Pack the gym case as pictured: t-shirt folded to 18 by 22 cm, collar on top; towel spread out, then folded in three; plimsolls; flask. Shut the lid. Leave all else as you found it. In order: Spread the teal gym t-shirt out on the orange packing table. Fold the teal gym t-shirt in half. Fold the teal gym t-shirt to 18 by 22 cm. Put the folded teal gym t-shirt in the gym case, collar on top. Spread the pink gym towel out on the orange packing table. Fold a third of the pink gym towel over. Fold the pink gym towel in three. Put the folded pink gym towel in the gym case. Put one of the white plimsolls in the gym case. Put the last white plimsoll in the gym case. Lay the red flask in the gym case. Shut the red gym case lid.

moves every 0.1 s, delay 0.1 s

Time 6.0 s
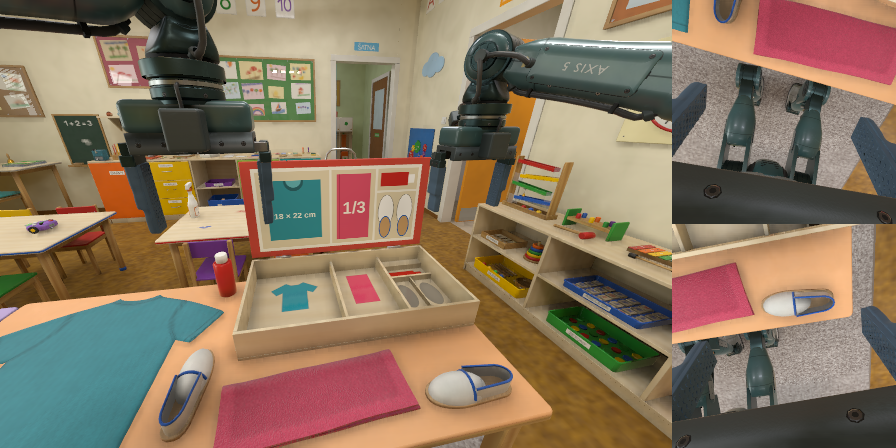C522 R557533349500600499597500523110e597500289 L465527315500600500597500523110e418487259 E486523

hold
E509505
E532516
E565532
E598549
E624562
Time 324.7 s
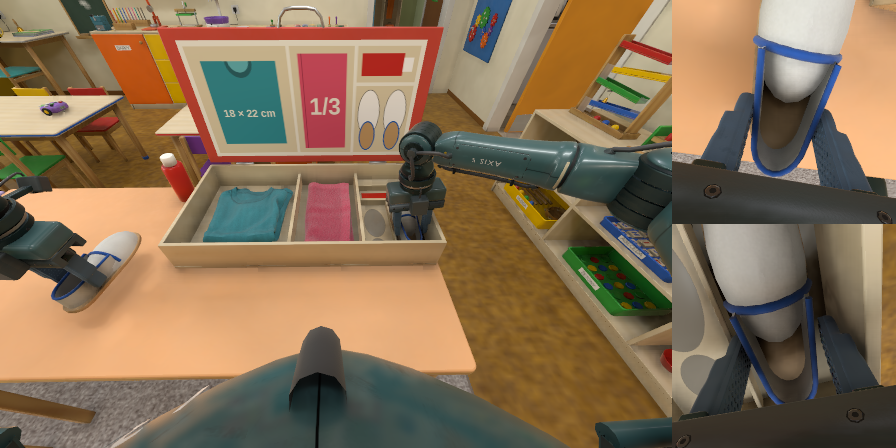C544 R545604347512599495599488501051e597541303 L395589304501600507600499496043e366537231 E497545

R495482501
R498482501500500501500
R498481501
R497479502
R497479501500499500500
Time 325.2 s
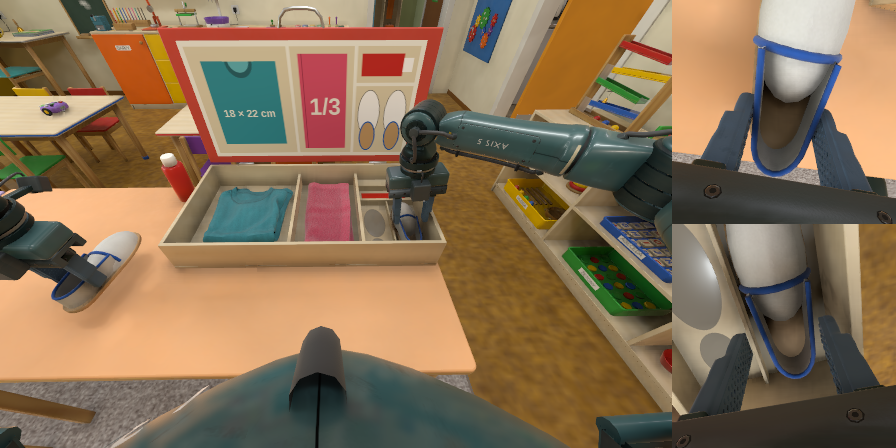C544 R544594347510599495599490501051e597537303 L395589304501600507600499496043e366537231 E497545

R497482501
R498484501
R498488501
R499491500
R499494500
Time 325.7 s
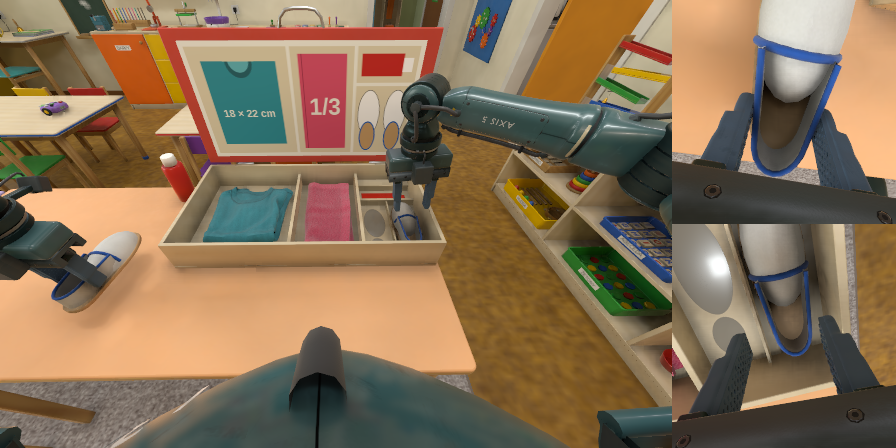C544 R542585348510599495599490502051e596533304 L395589304501600507600499496043e366537231 E497545

R500496500
R500498500
hold
hold
R501499500500500501500 L501498500
L503497501
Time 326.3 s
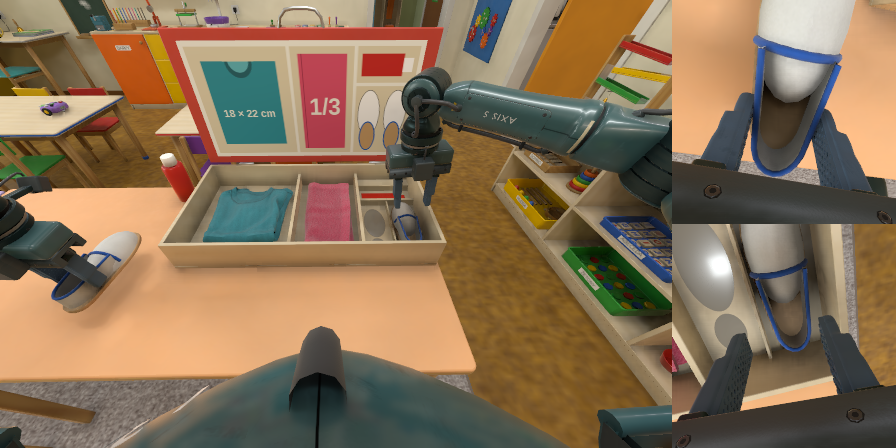C544 R542584348510599495599490502051e596532304 L395589304501600507600499496043e366537231 E497545

R502499499 L504496501
R502498499 L504496501
R502497499 L504495501
R502498499501500501500 L505494501
R502498498 L506494501
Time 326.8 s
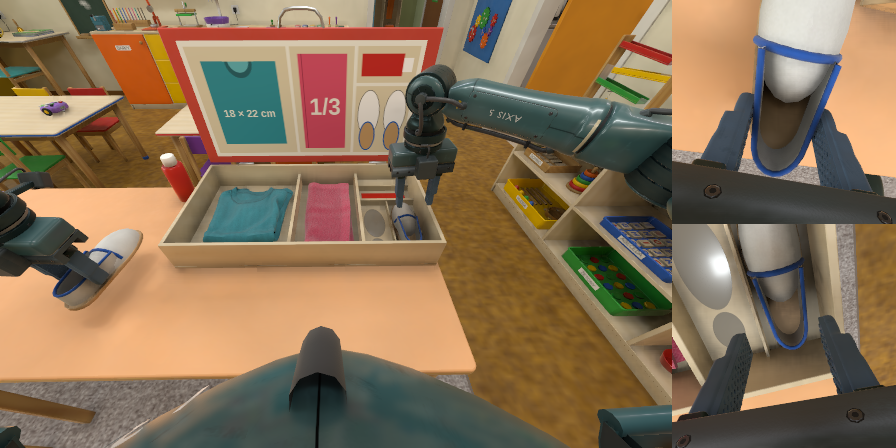C544 R543583348510599495600491502051e597532303 L397587305501600507600499496043e366537233 E497545

R503497498 L506493501
R503496498500500501500 L507493502
R504495498 L509492502
R505495498500500501500 L511492502
R505495497501500501500 L511494503
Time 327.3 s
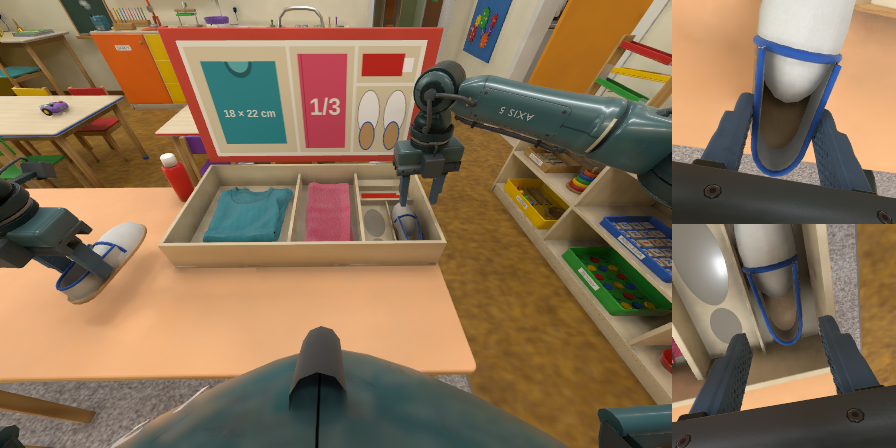C544 R545581347508600496600492502051e599532302 L401583306501600507600499496043e366535236 E497545

R505494496501500501500 L513496504
R506494496501500502500 L515497504
R507494496 L517498504
R508494496500500502500 L519498505
R508493495501500502500 L521498506500499500500
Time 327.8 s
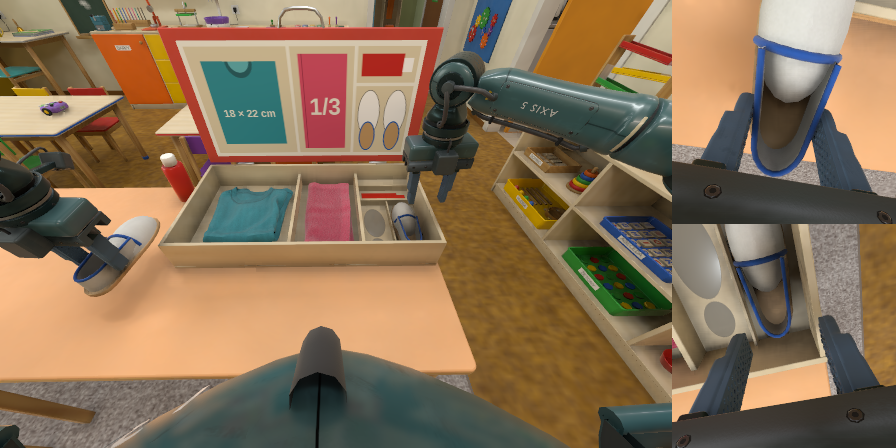C544 R548578345505600498600495502051e603531299 L408581308501600507600499496043e367533242 E497545

R509493494501500502500 L523498506
R509493494501500502500 L525498507
R510493493501500502500 L527498508
R511494493501501502500 L529498508500499500500e509488526
R512495492500500502500 L531499509
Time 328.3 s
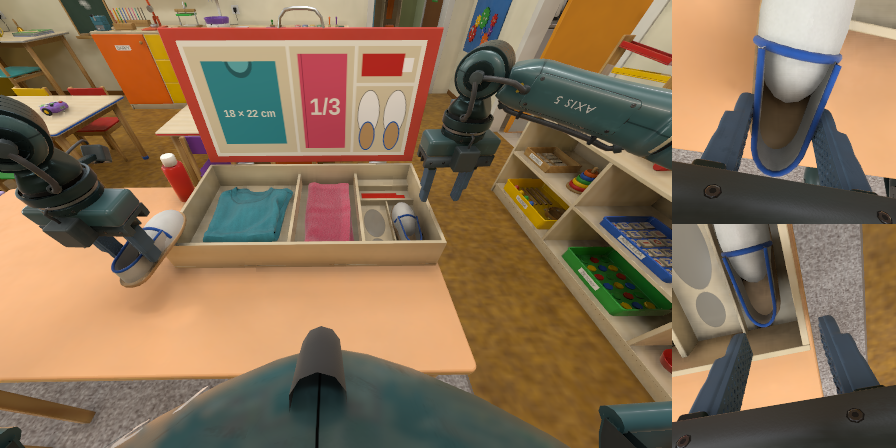C544 R553574341501600500600499502051e609530294 L421580311500600507600500497043e370530253 E497545

R513495491500500501500 L532498510
R513496491 L534499511
R514496490500500500500 L535499511500499500500
R515496489 L536499511
R516496488 L537499511
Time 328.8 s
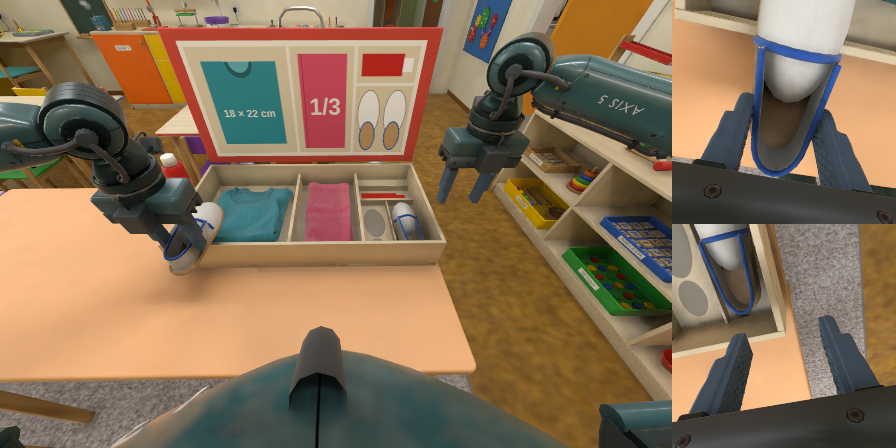C544 R560572337500600500600500502051e616530288 L439579317500600507600500499043e378525270 E497545

R515496488 L537500511e525491530
R515496488 L536500511500499500500
R516497487 L536499512
R517497487 L537500512501500501500
R517497487 L537500512501500501500
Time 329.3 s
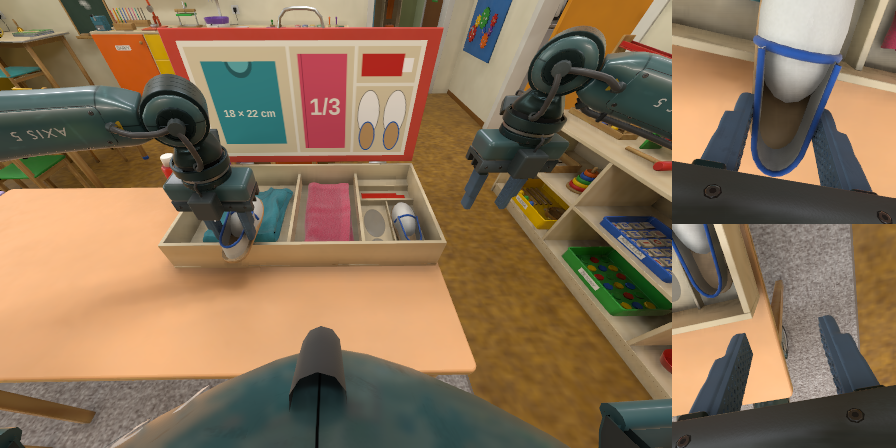C544 R568570330499600500600501502051e622531279 L459579323499600507600501500043e392521287 E497545

R516498487 L537500512500499501500
R515498487 L536500512
R516498488 L535500512500500501500e535495518
R516499488 L534500511
R515500488 L533500511501500501500
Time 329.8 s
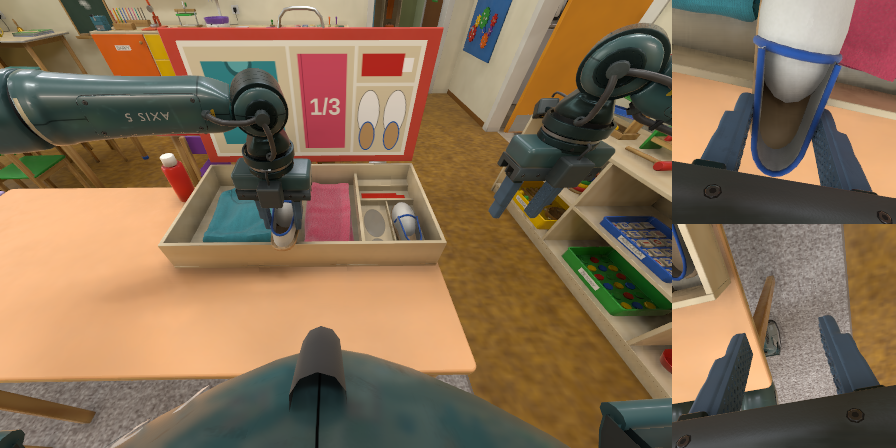C544 R577568323499600500600501502051e628532270 L479579329497600506600503501043e411519299 E497545

R514500488 L533500511
R513500489 L531500510
R512500489 L530500509500500501500
R512500489 L529500509
R512500490 L528501509501499501500
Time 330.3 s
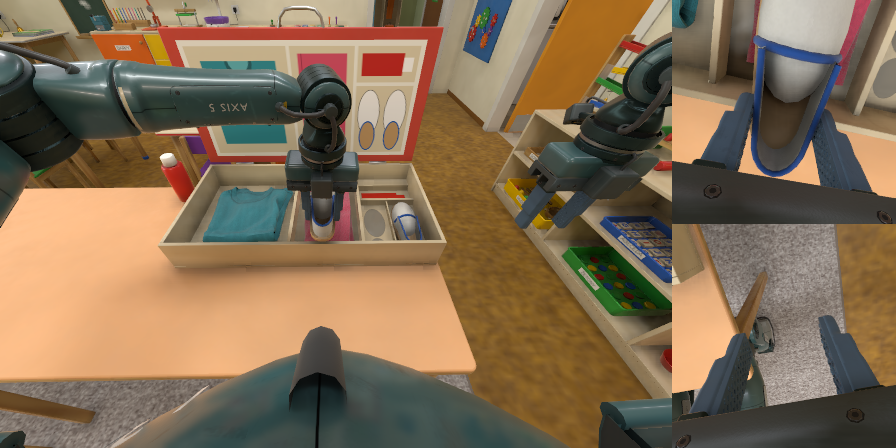C544 R584568317499600500600501502051e631533261 L496579335495600507600505501043e429519305 E497545

R511500491 L526501508501499501500
R510500491 L524501507500500501500
R509500491 L522502507
R509500492 L521502506500500501500
R508500493 L519502506501500501500
